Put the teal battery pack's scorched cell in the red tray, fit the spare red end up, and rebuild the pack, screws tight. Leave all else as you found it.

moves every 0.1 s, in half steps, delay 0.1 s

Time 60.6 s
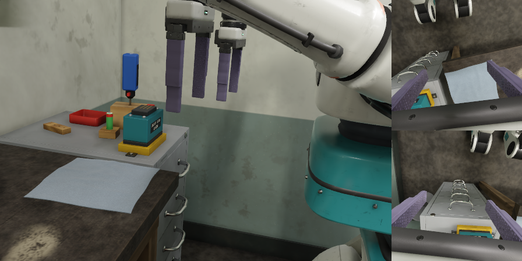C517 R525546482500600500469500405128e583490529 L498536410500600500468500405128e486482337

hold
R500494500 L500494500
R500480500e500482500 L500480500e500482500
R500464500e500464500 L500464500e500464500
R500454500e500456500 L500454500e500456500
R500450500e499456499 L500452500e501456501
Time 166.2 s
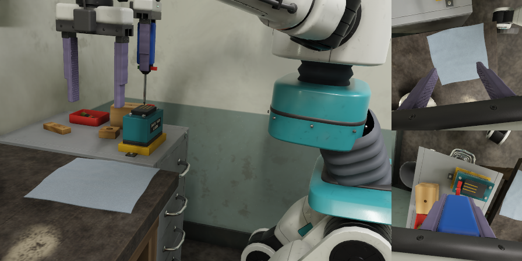C517 R469531487500600501491501400042e528472533 L455540414500600500597500475084e485482345

R486474443500504500500
R479492417500510500500
R477500408500510500500
R479502417499508501500
R489514448
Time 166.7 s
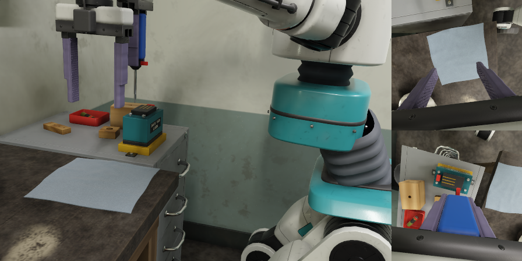C517 R464528466501600500484501401042e522471512 L455540414500600500597500475084e485482345

R495526480500502503500
R497520497
hold
hold
hold
R500500500
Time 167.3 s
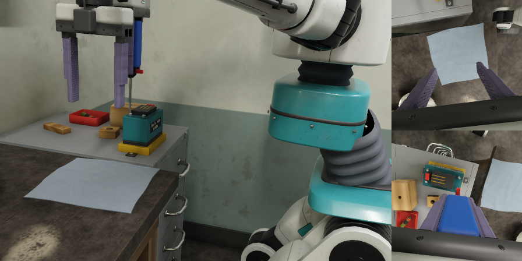C517 R463532464500600500484500401042e521473511 L455540414500600500597500475084e485482345

R501514499
R503526500
R501520501
R500522500
hold
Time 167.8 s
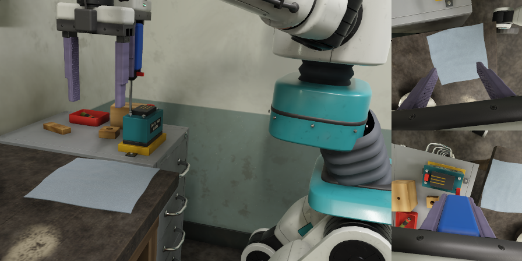C517 R464533464499600500483500401042e521474512 L455540414500600500597500475084e485482345

hold
hold
hold
hold
hold
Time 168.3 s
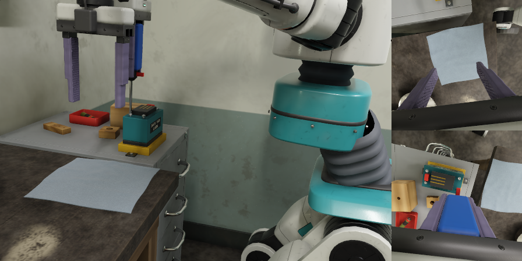C517 R464533464499600500483500401042e521474512 L455540414500600500597500475084e485482345

R499522501
hold
R500524500
hold
R499522501499502499500
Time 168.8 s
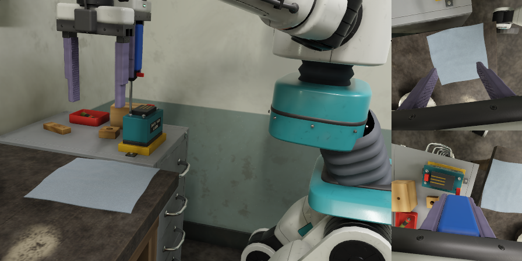C517 R464534463499600500483500401042e521474512 L455540414500600500597500475084e485482345

R499522501
hold
R499522499501500499500
R499522499
R500524500
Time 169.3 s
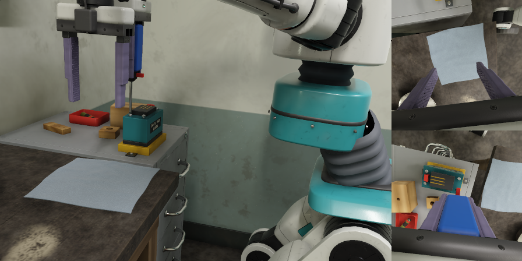C517 R464534463499600500482500402042e521474512 L455540414500600500597500475084e485482345

hold
hold
hold
hold
R500522500
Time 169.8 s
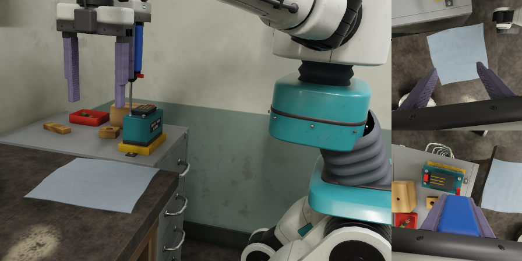C517 R464534463499600500483500401042e521474512 L455540414500600500597500475084e485482345

R499500501500500500500
hold
hold
hold
hold
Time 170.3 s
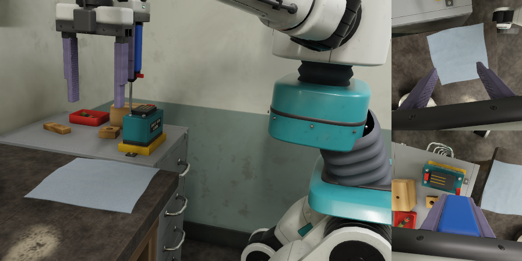C517 R464534464500600501486501401042e521474512 L455540414500600500597500475084e485482345

R499500501500504500500
R499498501500496500500
R500494500500488500500
R500488500501488501500
R501482499
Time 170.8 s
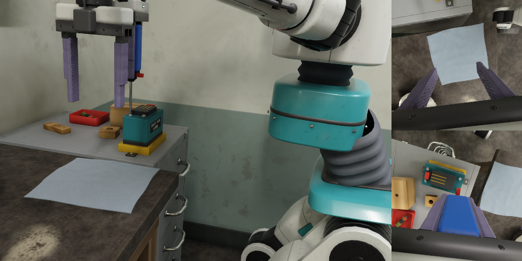C517 R464533464500600501491500400042e521474512 L455540414500600500597500475084e485482345

R507478496500500500500
R514474495500504500500
R533482492500510500500
R546496488499514499500
R534508493499510499500
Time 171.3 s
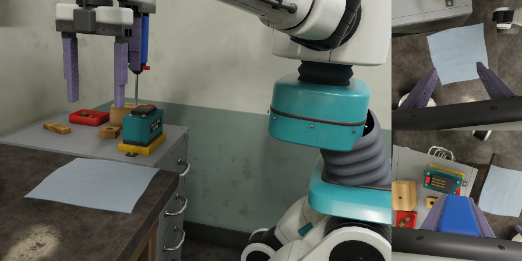C517 R470529462499600501485501401042e523471515 L455540414500600500597500475084e485482345

R516514497
R504512499
R501504499
hold
hold
R500506500
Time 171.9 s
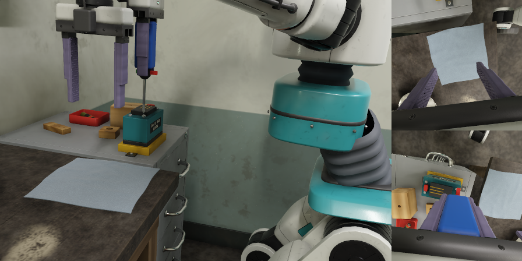C517 R472532461500600500484500401042e523472517 L455540414500600500597500475084e485482345

R501522499
R501526499
R500520500
R500522500
hold
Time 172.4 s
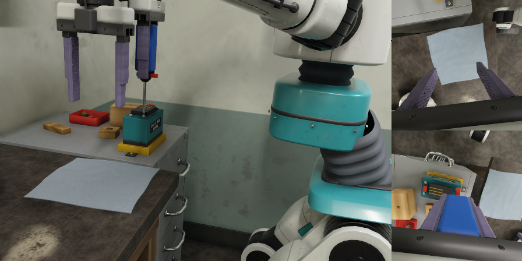C517 R473533461499600501484500401042e522473517 L455540414500600500597500475084e485482345

hold
hold
hold
R499522501499500499500
hold
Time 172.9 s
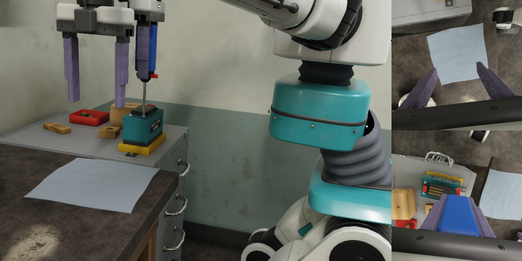C517 R473534461499600501484500401042e522473517 L455540414500600500597500475084e485482345

hold
R500522500500502500500
R500522500
hold
hold
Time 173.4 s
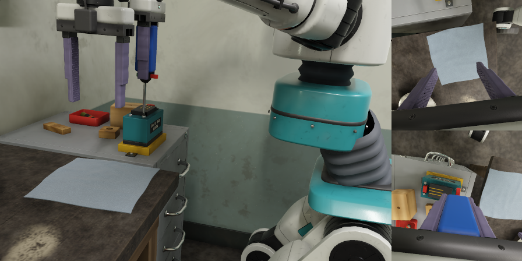C517 R473534461499600500483500402042e522473517 L455540414500600500597500475084e485482345

R499522501
hold
R500522500
hold
R499522501
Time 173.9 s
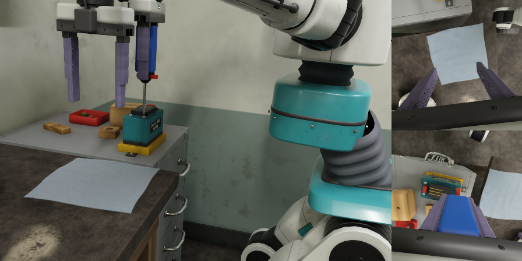C517 R473534461499600500483500402042e522473517 L455540414500600500597500475084e485482345

R499522501
R500522500499502499500
hold
hold
R500522500
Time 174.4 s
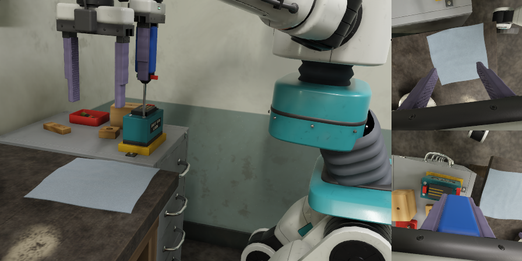C517 R473534461499600501483500401042e522473517 L455540414500600500597500475084e485482345

R499500501500502500500
hold
hold
hold
hold
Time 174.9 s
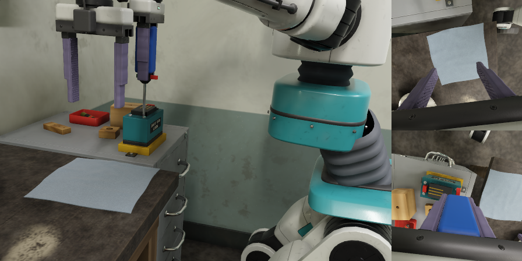C517 R473534461499600501484501401042e522473517 L455540414500600500597500475084e485482345

R500498500500494500500
R500496500500486500500
R500490500500488500500
R500480500
R498466504500504500500
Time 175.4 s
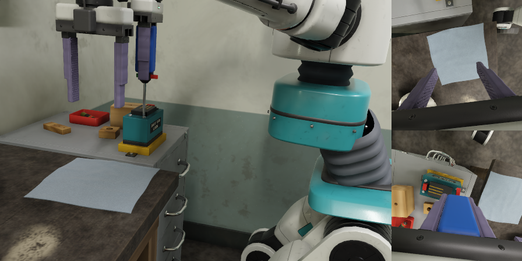C517 R472533461500600500491500400042e523472517 L455540414500600500597500475084e485482345

R495456515500512500500
R487468539500532500500
R478486563500552500500
R475496574499560501500
R475498574499560501500
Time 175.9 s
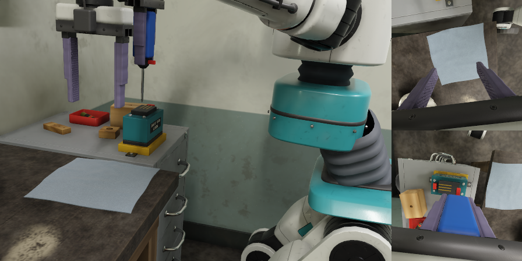C517 R469526472500600500462500407042e525469522 L455540414500600500597500475084e485482345

R475498574500560500500
R475498574501560499500
R475498574500560500500
R475496574501560501500
R475496574501560501500
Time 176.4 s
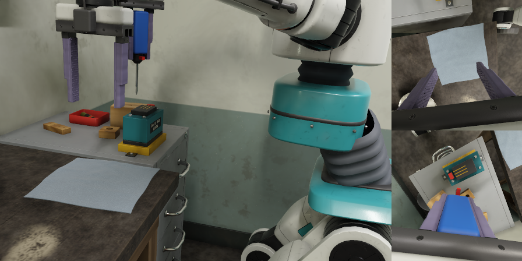C517 R462526492500600500417500444042e527470529 L455540414500600500597500475084e485482345

R474496572500558500500
R476498570499556501500
R478498563501552501500
R482496549501540501500
R488498532500526500500
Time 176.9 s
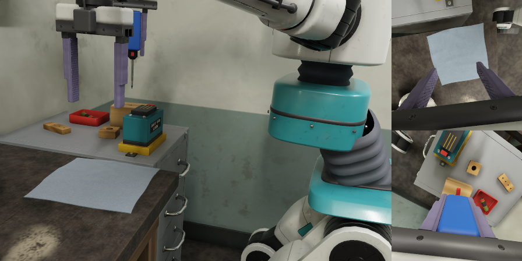C517 R455526511500600500400500494042e527471530 L455540414500600500597500475084e485482345

R495498515501512501500
R498498504501504501500
hold
hold
R501522499500498497500
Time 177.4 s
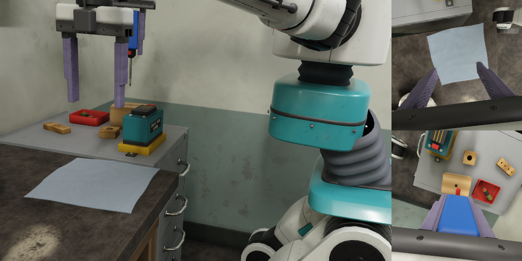C517 R454526514499600500400499503042e527471530 L455540414500600500597500475084e485482345

R501544501
R501554501
R500548500
R500540500
R500532500
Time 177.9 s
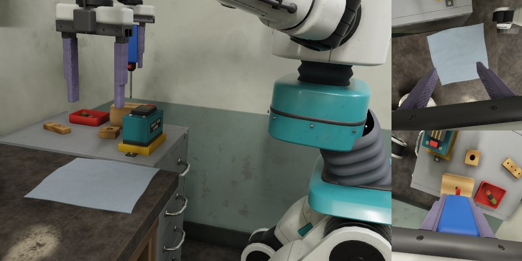C517 R454538514500600500400500502042e527477533 L455540414500600500597500475084e485482345

R500536500
R500544500
R500552500
R500554500
R500542500
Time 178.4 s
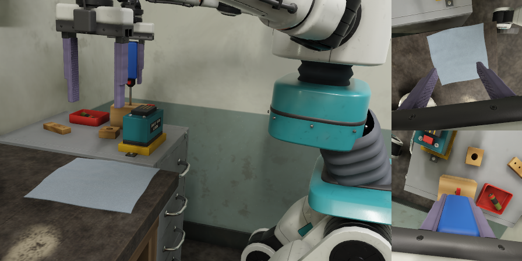C517 R454550514500600500400500502042e526484535 L455540414500600500597500475084e485482345

R500526500
R503512500
hold
R500498500
hold
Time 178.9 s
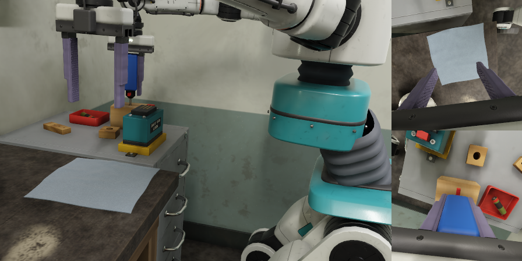C517 R454556514500600500400500502042e527486536 L455540414500600500597500475084e485482345

hold
R500500500500500500538
hold
hold
hold
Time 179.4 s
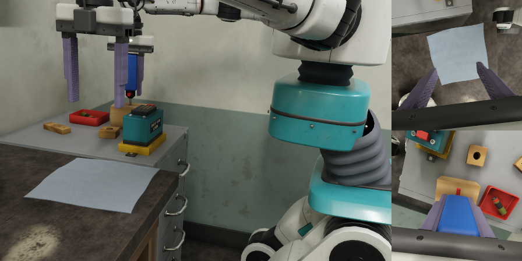C517 R454556514500600500400500502063e526486535 L455540414500600500597500475084e485482345

hold
hold
R500496500
R500474500
R500448500
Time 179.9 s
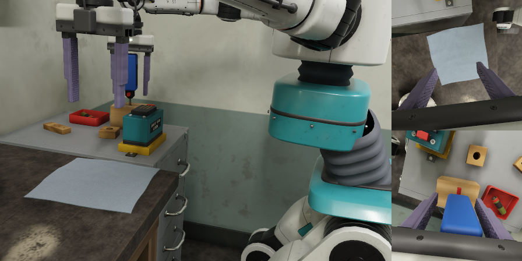C517 R454554514500600500400500502080e526485535 L455540414500600500597500475084e485482345

R501426499
R501412499
R500404500
R503404500
R510406499
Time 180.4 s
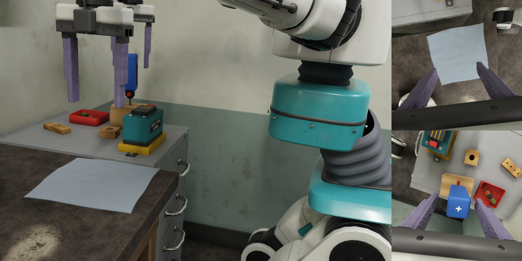C517 R455530514500600500400500502080e527474531 L455540414500600500597500475084e485482345

R523412498e516450497
R547434495e532454530
R565456495
R558474496
R540482496
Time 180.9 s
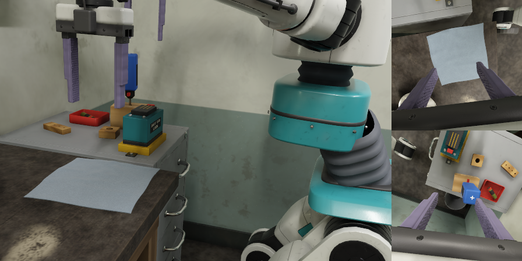C517 R467513513499600500400499502080e535463539 L455540414500600500597500475084e485482345

R520492498
hold
hold
hold
hold
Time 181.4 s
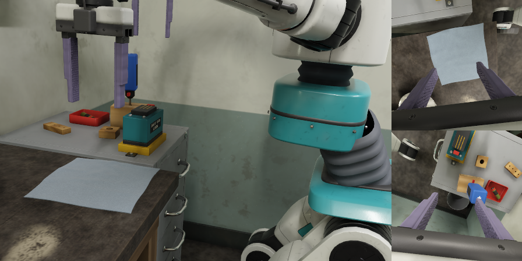C517 R469512513500600500400500502080e537462541 L455540414500600500597500475084e485482345

hold
hold
hold
hold
hold
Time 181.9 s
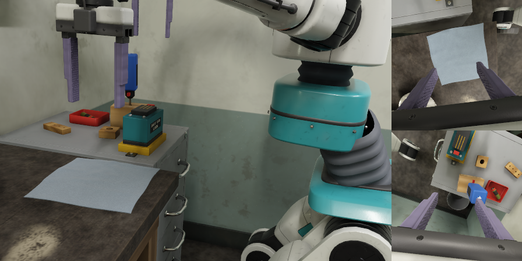C517 R469512513500600500400500502080e537462541 L455540414500600500597500475084e485482345

hold
hold
hold
hold
hold
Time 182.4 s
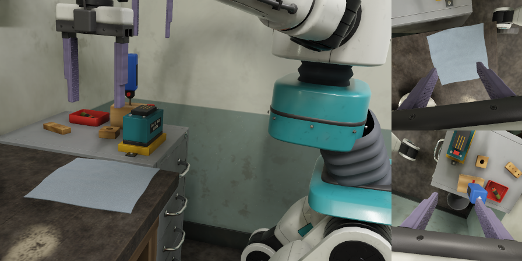C517 R469512513500600500400500502080e537462541 L455540414500600500597500475084e485482345

done
